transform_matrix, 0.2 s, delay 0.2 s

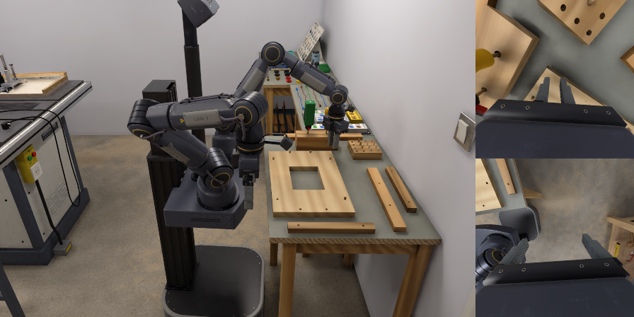R 206 -484 272, 0 0 -100, 0 -100 0, 110. L 518 182 71, -1 0 -100, 56 -83 0, 20. Base. Camera 260 -1264 810, -9 86 -49, 100 10 -2
right matrix: 1.000 0.000 -0.001 0.206 0.000 -1.000 0.000 -0.484 -0.001 0.000 -1.000 0.272; gripper: 0.110
left matrix: 0.827 0.562 -0.006 0.518 0.562 -0.827 0.001 0.182 -0.004 -0.004 -1.000 0.071; gripper: 0.020
base: 0.000 0.000 0.000

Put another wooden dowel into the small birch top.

right matrix: 1.000 0.000 -0.001 0.206 0.000 -1.000 0.001 -0.484 -0.001 -0.001 -1.000 0.272
left matrix: 0.827 0.563 0.000 0.610 0.563 -0.827 0.001 0.209 0.001 -0.001 -1.000 0.072
